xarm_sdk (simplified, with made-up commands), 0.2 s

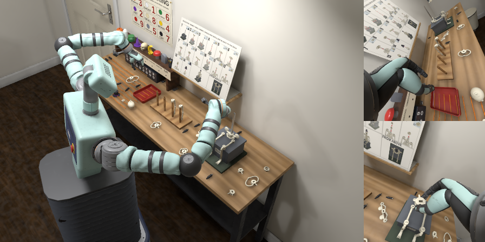R 619 -137 269, -8 38 -92, 98 18 -1, 10, tips 13 24 105, 12 55 106, 6 37 55. L 404 425 250, 0 -1 -100, -82 57 0, 14, tips 13 -21 105, 13 -58 106, 6 -37 62. Base. Camera -73 -1197 1409, 31 66 -68, 91 -41 1
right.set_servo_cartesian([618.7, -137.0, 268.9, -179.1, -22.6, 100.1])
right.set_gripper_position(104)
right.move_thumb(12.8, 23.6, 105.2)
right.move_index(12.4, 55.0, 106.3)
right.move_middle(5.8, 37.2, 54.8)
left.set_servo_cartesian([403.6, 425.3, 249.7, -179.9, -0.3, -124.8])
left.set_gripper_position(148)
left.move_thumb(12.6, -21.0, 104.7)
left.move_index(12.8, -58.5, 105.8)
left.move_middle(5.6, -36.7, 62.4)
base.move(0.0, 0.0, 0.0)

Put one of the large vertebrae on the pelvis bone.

right.set_servo_cartesian([645.7, -141.9, 288.3, -179.5, -22.3, 91.8])
right.set_gripper_position(0)
right.move_thumb(13.7, 33.6, 102.9)
right.move_index(13.9, 44.9, 103.9)
right.move_middle(5.7, 37.2, 54.7)
left.set_servo_cartesian([403.7, 425.4, 249.6, -180.0, -0.3, -124.8])
left.set_gripper_position(146)
left.move_thumb(12.8, -21.2, 104.7)
left.move_index(12.8, -58.4, 105.7)
left.move_middle(5.6, -36.8, 62.5)
base.move(0.0, -0.2, 0.0)
